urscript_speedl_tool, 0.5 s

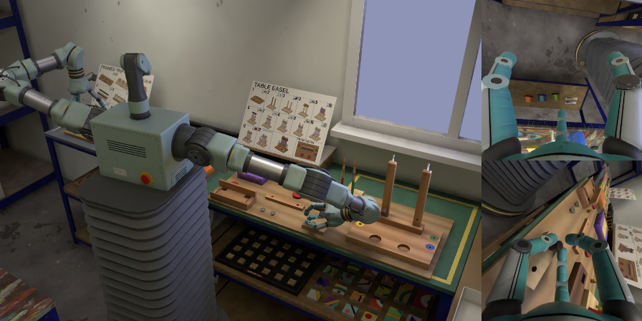R 224 1071 1412, -74 47 48, 27 -44 85, 17, tips 0 -17 147, 13 8 147, -15 9 148. L -668 780 1786, 0 100 0, 100 0 6, 142, tips 0 82 147, 71 -41 147, -71 -41 147. Base. Camera 1131, -1 50 86, 100 3 0

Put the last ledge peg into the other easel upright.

speedl(in_tool([0.000, 0.000, 0.000, 0.00, 0.00, 0.00]), a=5) # right
rq_move(236) # right
set_thumb([0.000, -0.002, -0.001]) # right
set_index([-0.013, -0.007, 0.001]) # right
set_middle([0.000, 0.000, 0.000]) # right
speedl(in_tool([0.000, 0.000, 0.000, 0.00, 0.00, 0.00]), a=5) # left
rq_move(0) # left
set_thumb([0.000, 0.000, 0.000]) # left
set_index([0.000, 0.000, 0.000]) # left
set_middle([0.000, 0.000, 0.000]) # left
set_base([0.000, 0.000, 0.000])
